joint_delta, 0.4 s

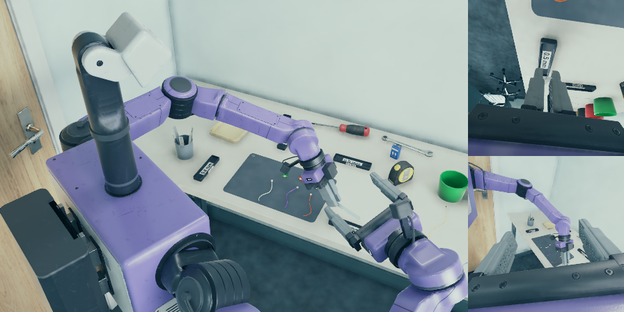R joints 148 114 57 122 133 83 -104, 369 -278 430, 20 98 -7, 91 -16 38, 94. L joints 87 17 74 72 90 51 145, 606 -39 85, 19 -48 -86, 94 35 1, 12. Torso joints 760. Base. Camera -192 -686 1104, 45 62 -65, 79 -61 -3

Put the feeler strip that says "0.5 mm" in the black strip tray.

L472482506474499468519496 B500500500
